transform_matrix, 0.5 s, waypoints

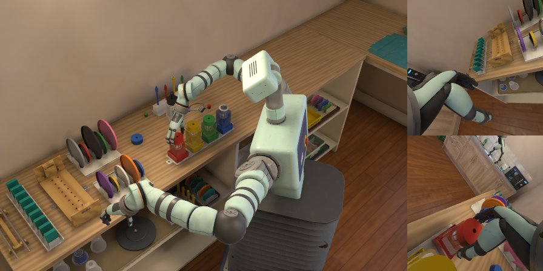R 474 -58 115, 1 0 -100, 30 95 0, 64, tips 12 1 105, 20 78 105, 5 78 105. L 484 465 201, 0 0 -100, -99 -14 0, 60, tips 13 -3 104, 20 -75 105, 6 -76 105. Base. Camera -23 1183 1361, 21 -70 -68, -96 -29 0
right matrix: -0.953 0.304 0.006 0.474 0.304 0.953 0.000 -0.058 -0.006 0.002 -1.000 0.115; gripper: 0.064; thumb: 0.012 0.001 0.105; index: 0.020 0.078 0.105; middle: 0.005 0.078 0.105
left matrix: 0.136 -0.991 0.000 0.484 -0.991 -0.136 -0.002 0.465 0.002 0.000 -1.000 0.201; gripper: 0.060; thumb: 0.013 -0.003 0.104; index: 0.020 -0.075 0.105; middle: 0.006 -0.076 0.105
base: 0.000 0.000 0.000

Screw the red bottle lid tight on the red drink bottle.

right matrix: -0.949 -0.316 -0.001 0.473 -0.316 0.949 0.010 -0.057 -0.002 0.010 -1.000 0.116; gripper: 0.053; thumb: 0.012 0.007 0.105; index: 0.020 0.070 0.105; middle: 0.005 0.071 0.105
left matrix: 0.136 -0.991 -0.001 0.485 -0.991 -0.136 -0.002 0.465 0.002 0.001 -1.000 0.201; thumb: 0.013 -0.002 0.105
